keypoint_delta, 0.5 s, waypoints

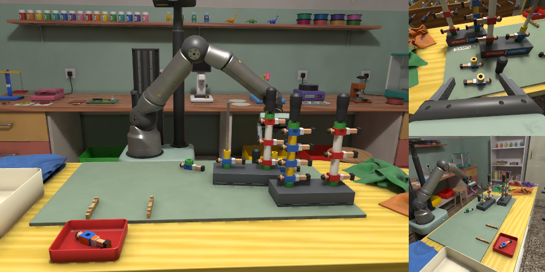R 261 309 1060, -5 57 -82, -100 0 6, 103. Base. Camera 393, 0 27 96, 100 -1 0

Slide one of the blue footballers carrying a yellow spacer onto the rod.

R499556473501500500501501499 B500500500
